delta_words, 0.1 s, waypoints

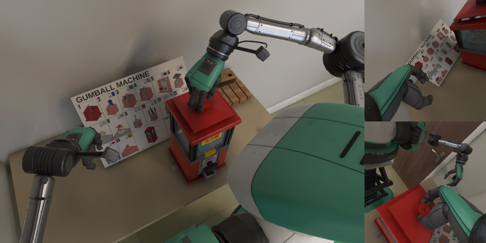R 66 570 446, -1 100 -1, -64 -1 -77, 31, tips 15 24 124, 24 68 125, 6 70 125, -10 43 56, -22 42 51. L -225 610 300, -1 100 1, 8 1 -100, 39, tips 14 -20 124, 24 -74 126, 7 -74 126, -10 -40 66, -21 -39 59. Base. Camera 925, 1 83 56, 100 -1 0

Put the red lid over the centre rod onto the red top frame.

R down 10 near 1 tipaway 0 close 14t501529490i498486496m500484494r500499500l501500500 L up 1 away 1 tipaway 0 close 1t500500500i500499500m500500500r500500500l500500500 B500500500
